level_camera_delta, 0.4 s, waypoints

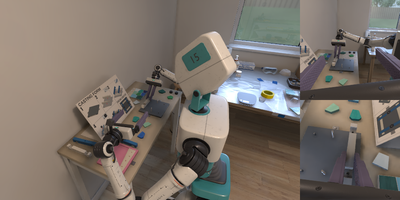R -11 783 1156, -30 73 -62, -90 0 43, 19. L -84 549 675, 37 7 93, 92 -19 -35, 128. Base. Camera 844, 0 57 82, 100 0 0

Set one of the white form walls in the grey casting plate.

R500509499500499500481 L500500500
